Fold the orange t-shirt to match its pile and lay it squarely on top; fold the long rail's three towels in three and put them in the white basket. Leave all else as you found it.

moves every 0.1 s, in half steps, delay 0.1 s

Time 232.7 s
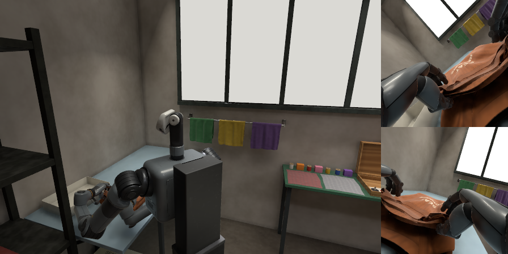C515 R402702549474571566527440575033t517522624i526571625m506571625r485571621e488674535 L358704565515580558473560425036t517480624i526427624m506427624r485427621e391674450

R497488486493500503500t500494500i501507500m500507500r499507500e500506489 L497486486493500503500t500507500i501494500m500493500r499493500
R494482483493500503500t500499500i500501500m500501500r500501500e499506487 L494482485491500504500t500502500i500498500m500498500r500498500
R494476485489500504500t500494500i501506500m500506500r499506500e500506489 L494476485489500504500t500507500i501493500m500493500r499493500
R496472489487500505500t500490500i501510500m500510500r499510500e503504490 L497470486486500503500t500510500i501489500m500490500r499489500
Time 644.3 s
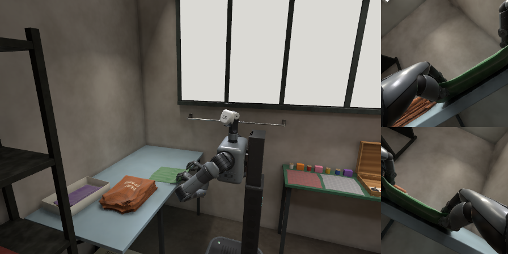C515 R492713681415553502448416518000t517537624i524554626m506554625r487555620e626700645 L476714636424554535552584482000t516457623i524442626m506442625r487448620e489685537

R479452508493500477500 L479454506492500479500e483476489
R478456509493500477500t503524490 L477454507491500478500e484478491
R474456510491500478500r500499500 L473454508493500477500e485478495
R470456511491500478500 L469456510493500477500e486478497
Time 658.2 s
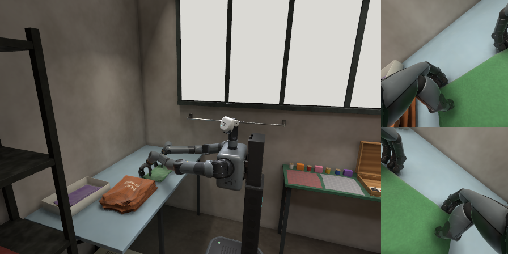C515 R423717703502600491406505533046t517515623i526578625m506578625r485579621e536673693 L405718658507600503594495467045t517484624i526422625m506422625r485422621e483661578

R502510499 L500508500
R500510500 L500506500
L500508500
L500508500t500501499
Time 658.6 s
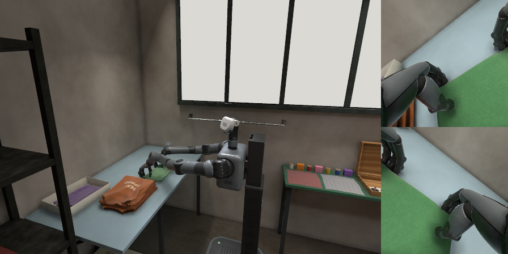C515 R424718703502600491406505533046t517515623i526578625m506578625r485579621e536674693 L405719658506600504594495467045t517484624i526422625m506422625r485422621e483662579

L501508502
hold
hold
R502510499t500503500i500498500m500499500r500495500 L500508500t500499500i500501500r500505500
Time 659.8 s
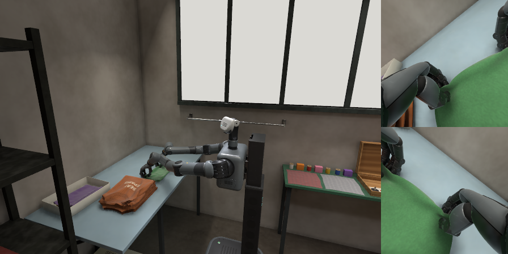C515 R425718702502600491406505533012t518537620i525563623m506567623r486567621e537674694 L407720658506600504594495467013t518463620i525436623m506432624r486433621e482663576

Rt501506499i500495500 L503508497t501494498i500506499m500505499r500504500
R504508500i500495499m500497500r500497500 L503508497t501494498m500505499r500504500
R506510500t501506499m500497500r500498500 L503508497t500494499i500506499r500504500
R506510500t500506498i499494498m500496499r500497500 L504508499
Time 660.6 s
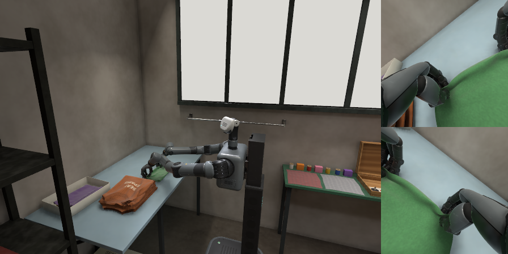C515 R427718701502600491406504533006t518540620i525562623m506564623r486560621e539675695 L409720657506600504594495467004t518459620i525439624m506438624r486440621e480663572

R507510502t501507498i499493498m500496499r500499500 L506510498
R505512502
Ri499492498r500499500 L501508497t500491497i499509498m500505499r500502500
Rm500496499 Li499510497r500503500
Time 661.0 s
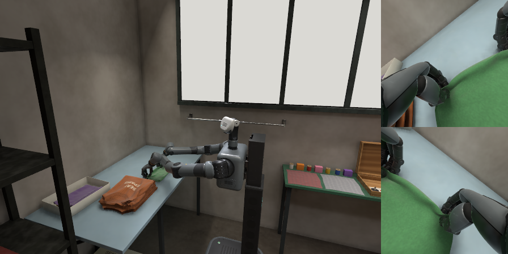C515 R428718701501600491406504533006t518540620i525562623m506563624r486559621e540676696 L410720657506600504594495467003t518459621i525439624m506439624r486442621e479664571

R503510501r500499500 L499510498m500505498
Rm500495499 Lt501490496i499510497m500506498r500503500
Rt501508498r500499500
Ri499492498
Rr500499500
Rt501509497i499491497m500495498r500498500
R501510504m500494498 L499508498t501489496
R503506503500502496500i499490497 L499502498
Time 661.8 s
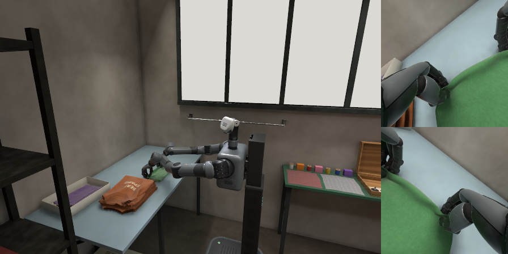C515 R428718701501600491406504533005t518540621i525561624m506562624r486558621e540676696 L410720657506600504594495467003t518459621i525440625m506440624r487444621e479664571

R503500503 L502496499497500497500
R503492501 L502488499i499510496
R504484500500500496500 L504480499499500498500r500501500
R506478500t501510496r500499500 L505476496499500498500
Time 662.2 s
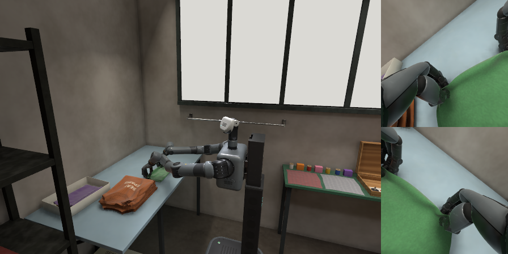C515 R428717701503600491406506533004t518540621i525560624m506561624r487556621e540675696 L410719657508600503594494467002t518459621i525440624m506441624r487445621e479663571

R506476500499500498500 L505474496499500496500i499510497
R506476500499500498500 L507474497
R508478499499500496500 L507476497499500498500
R509478496 L509478495499500498500t501488496
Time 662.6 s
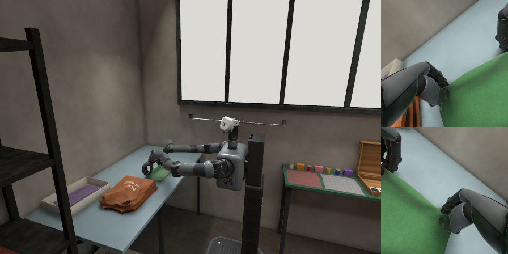C515 R430712701506599491406508533004t518540621i525560624m506561624r487556621e540673697 L411713657510600502594492467002t518460621i525441625m506441624r487445621e478661569

R509478495499500498500 L511478496499500498500m500505498
R509480496 L513478495499500498500r500501500
R512480498499500498500 L513478495499500498500
R514480497 L515480494499500496500i499511496
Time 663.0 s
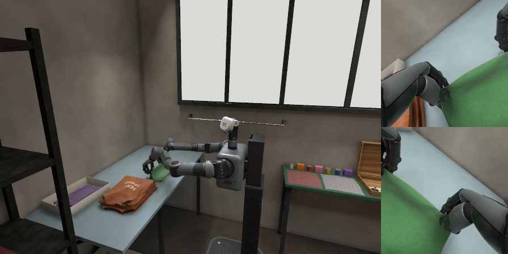C515 R432707700507599491406510533003t518540621i525560624m506561624r487556621e541672698 L414708656511599502594490467002t518459622i525441625m506441624r487446621e477659567

R513480495499500498500 L515480494
R513482495 L518482495
R515484494 L519484493
R517484494 L519484493
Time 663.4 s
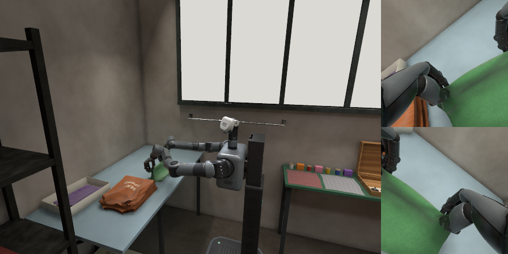C515 R435703699508599490406511533003t518540621i525560624m506561624r487556621e543671700 L418704654512599501594489467002t518459622i525441625m506441624r487446621e475658562

R518484495 L519484493
R518486495 L521486492
R517488494 L521488494
R517490494 L517488494
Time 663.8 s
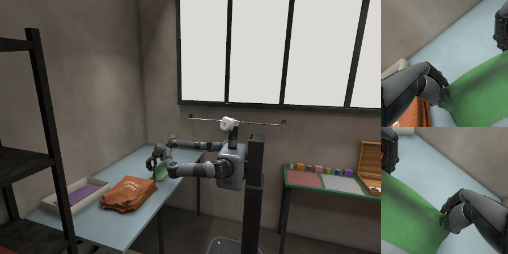C515 R438700698508599490406511533003t518540621i525560624m506561624r487556621e546670702 L422701653512599501594489467002t518459622i525441625m506441624r487446621e474658560

R513490495 L515490494e495492487
R509492496 L513494495
R507494497 L507496497
hold
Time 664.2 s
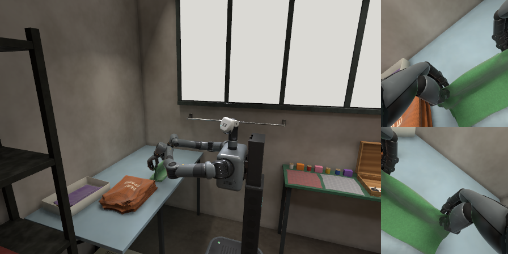C515 R441698697508599490406511533003t518540621i525560624m506561624r487556621e548671703 L425699652512599501594489467002t518459622i525441625m506441624r487446621e473657557

hold
hold
hold
R504498499 L506496498
R507494497 L509492496501500502500
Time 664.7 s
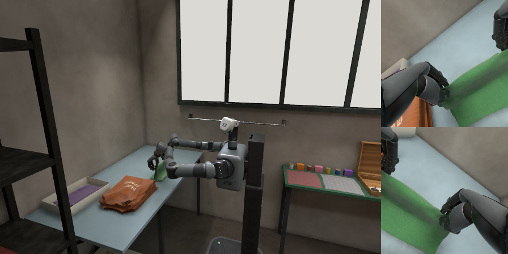C515 R442697697508599490406511533003t518540621i525560624m506561624r487556621e548671703 L425698652512599501594489467002t518459622i525441625m506441624r487446621e473657557

R514490497501500502500 L513488495
R517488494 L517486494501500502500
R519486493501500502500e519496510 L521484492501500504500
R521486492501500504500e522492513 L522484491
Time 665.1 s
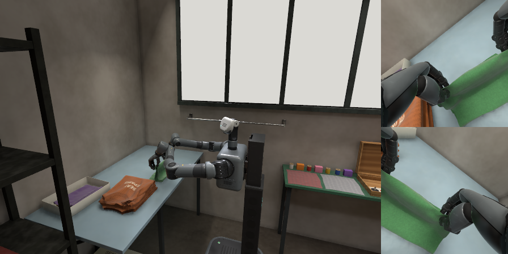C515 R444696696507599490406510533003t518540621i525560624m506561624r487556621e550671705 L428696651511599502594490467002t518459622i525441625m506441624r487446621e472657554

R522486491 L524484491501500502500
R522488491501500502500 L525486493501500504500
R522488491500500504500 L525486493500500504500
R525488493500500506500 L524486491500500504500
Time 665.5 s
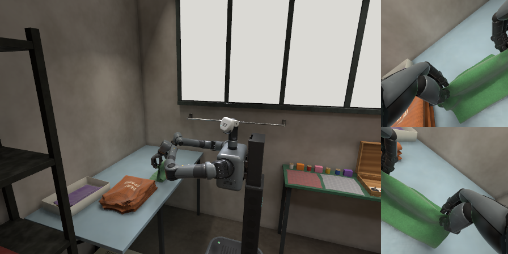C515 R449693694505600491406508533003t518540621i525560624m506561624r487556621e555670707 L433693649508600503594493467002t518459622i525441625m506441624r487446621e472656550

R525486493502500506500 L525486493502500506500t501488495
R525488493502500506500 L527486492502500506500
R524490491502500506500 L526490490502500506500
R524494491502500506500 L526494490502500506500
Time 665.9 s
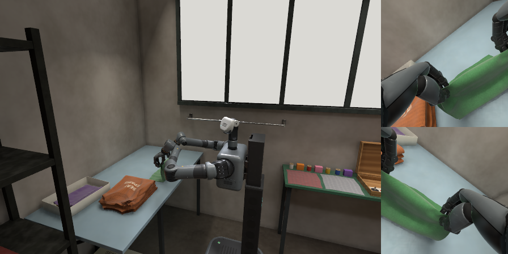C515 R454690692500600493406503534003t518540621i525560624m506561624r487556621e561670709 L438690647504600504594498467002t518459622i525441625m506441624r487446621e471656547

R524500491502500506500 L526500490502500506500
R525502493502500506500 L528506489502500506500
R522506491502500506500 L527512492500500506500
R521510492502500506500 L522516491500500506500e500504489
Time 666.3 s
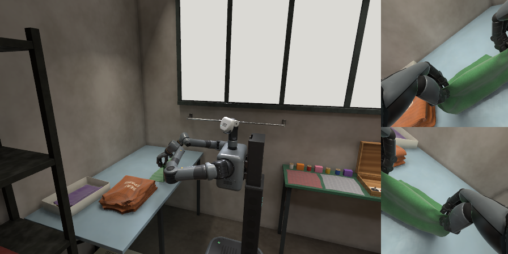C515 R459690690495600495406498534003t518541621i525560624m506561624r487556621e568671711 L444689645499600506594503467002t518459622i525441625m506441624r487446621e471658543

R516514496501500504500 L517518494501500504500
R509514496t501510497 L513518495
R506512498501500502500 L509518496501502502500
R504510499m500495498 L504514499
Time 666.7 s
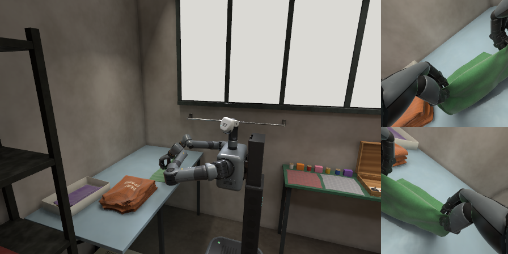C515 R463692689492600496406494534003t518541621i525560624m506561624r487556621e573672711 L448693644496600507594506467002t518459622i525441625m506441624r487446622e472660541

R502506499i499490497
R502502499t501510496r500499500
Rm500494498 L502500499
hold
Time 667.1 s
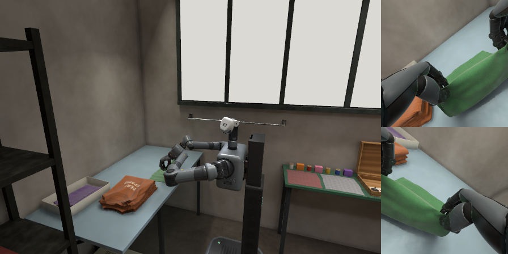C515 R463694689492600496406493534003t518541621i525560624m506561624r487555621e574672711 L449695643495600507594507466002t518459622i525441625m506441624r487446622e472661540

Rt501511496
hold
Ri499490497
hold
Rr500499500
Ri499490496m500494498
R498500501t501512496 L498500501
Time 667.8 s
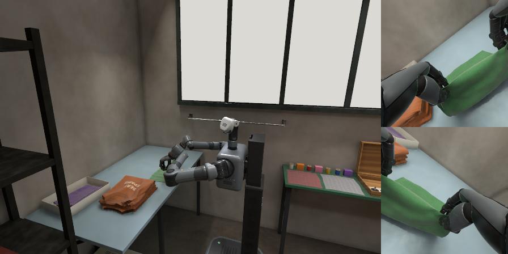C515 R463694689492600496406493534003t518540622i525559625m506560624r487554621e574672711 L449695643495600507594507466002t518459622i525441625m506441624r487446622e472661540

R493500503499500498500 L493500503499500498500
R486502503 L487502505499498496500
R481504505499498496500i499489496 L481506505499498496500
R479508506498498494500 L479508506498500494500
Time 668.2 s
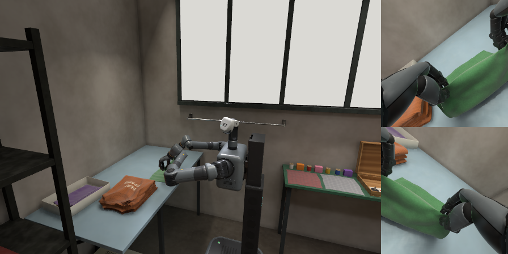C515 R461694690493600496406495533003t518540622i525560625m506560625r487554621e572673711 L447696644497600506594505467002t518459622i525441625m506441624r487446621e472661541

R475510507496500495500 L475512507498500494500
R475514507498500494500 L473514508500500494500
R475514507499500496500 L476516509500500494500
R475516507499500496500 L478516509498500494500
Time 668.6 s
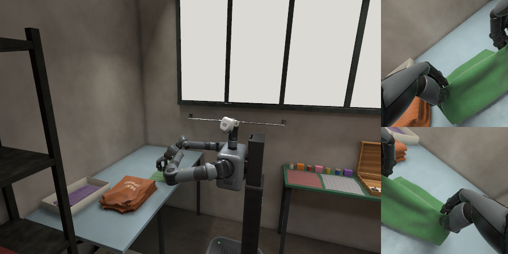C515 R456697691498600493406500533003t518540622i525559625m506560625r487554621e566673710 L442698646502600505594500467002t518459622i525441625m506441624r487446621e472661544

R478518509499500496500 L477518507499500496500
R479520508499500496500 L477520507499500496500
R479522506499500496500 L479522506499500496500
R479522506499500496500t501513495 L479522506499500496500
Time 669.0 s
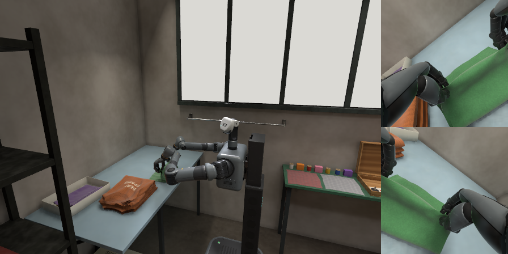C515 R451701693501600492406504533003t518540622i525559625m506560625r487554621e561674708 L437703648506600503594496467002t518459622i525441625m506441624r487446621e472662547

R479522506499500496500 L479522508499500496500e501498515
R481522507499500496500 L479520508499500496500
R481520507499500496500 L479520506
R481520507 L481520507499500498500
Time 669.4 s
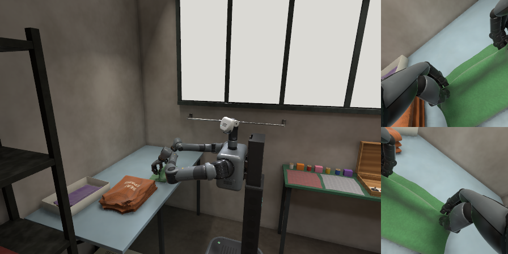C515 R446706695504599490406507533003t518540622i525559624m506560625r487554621e556675706 L432708649509600502594492467002t518459622i525441625m506441624r487446621e473662550

R481520505501500497500 L482520505499500498500
R482516505499500498500 L484516504501500497500
R488512502499500498500 L487514505501500497500
R493510503 L491508504499500498500
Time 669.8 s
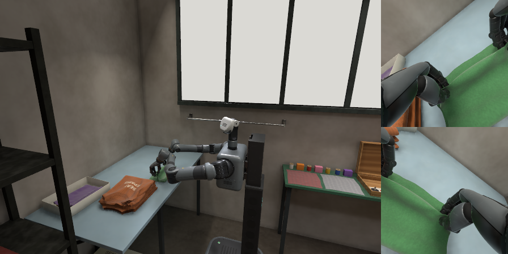C515 R442710696507599490406510533003t518540622i525559624m506560625r487554621e552676703 L428712651511599502594490467002t518459622i525441625m506441624r487446621e474663553

hold
R500500500500500500500 L500500500
hold
hold
hold
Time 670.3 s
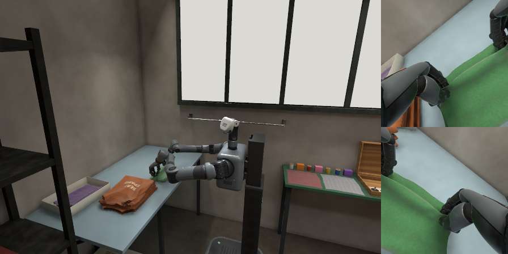C515 R442711696507599490406510533003t518540622i525559624m506560625r487554621e551676703 L428713651511599501594490467002t518459622i525441625m506441624r487446621e474664555

R494504502 L496504501
R491508504501500502500 L491506504501500502500
R489508504 L487508505
R489508504501500502500 L487508505501500504500
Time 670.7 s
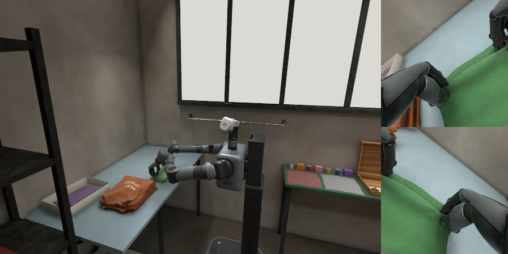C515 R440713697507599490406509533003t518540622i525559624m506560625r487554621e550677702 L426714652511599502594490467002t518459622i525441625m506441624r487446621e474664556

R489508504501500504500 L489508504
R491510504501500504500 L490510502501500504500
R491510504501500504500 L489510504501500504500
R491508504501500504500 L489510504501500504500
